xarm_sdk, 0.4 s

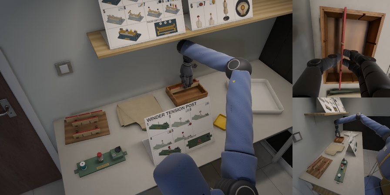R 914 -541 82, -7 0 -100, -100 0 7, 0, tips 0 -9 176, 15 11 177, -15 11 177. Base. Camera -87 212 1184, 64 -28 -71, -40 -92 0
arm.set_servo_cartesian([914.3, -541.2, 81.6, 175.8, 0.1, -90.0])
arm.set_gripper_position(0)
arm.move_thumb(0.0, -9.1, 175.6)
arm.move_index(15.2, 10.8, 177.1)
arm.move_middle(-15.2, 10.8, 177.0)
base.move(0.0, 0.0, 0.0)

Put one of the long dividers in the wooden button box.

arm.set_servo_cartesian([914.3, -541.2, 70.7, 175.8, 0.0, -90.0])
arm.move_thumb(0.0, 18.1, 159.7)
arm.move_index(15.2, -12.1, 166.1)
arm.move_middle(-15.2, -10.7, 166.5)
